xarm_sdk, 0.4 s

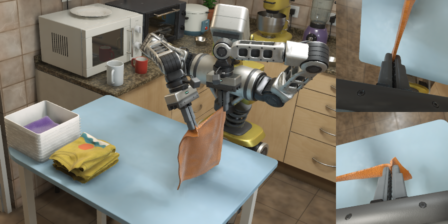R 494 136 251, -1 48 -87, 100 3 0, 4. L 309 142 252, -3 13 -99, 3 -99 -13, 3. Base. Camera 1507 774 906, -72 -52 -46, -61 79 6
right.set_servo_cartesian([494.2, 136.0, 251.5, 179.9, -29.0, 92.0])
right.set_gripper_position(29)
left.set_servo_cartesian([309.3, 141.9, 251.7, -172.3, 1.7, 2.2])
left.set_gripper_position(20)
base.move(0.0, 0.0, 0.0)

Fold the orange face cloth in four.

right.set_servo_cartesian([494.4, 136.0, 251.4, 179.9, -29.0, 92.0])
right.set_gripper_position(28)
left.set_servo_cartesian([309.3, 141.9, 251.8, -172.1, 1.7, 2.2])
left.set_gripper_position(0)
base.move(-0.1, 0.1, 0.0)
